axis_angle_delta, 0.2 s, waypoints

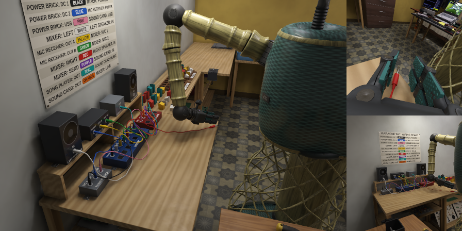R 307 -334 71, -88 -31 -36, -34 94 0, 34. Base. Camera 736 912 762, -14 -88 -46, -99 15 2

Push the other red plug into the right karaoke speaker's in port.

position: 0.3 -0.2 -0.8; rotation: 0.03 0.02 -1.00 0.5; gripper: 2.3
base: 0.0 0.0 0.0
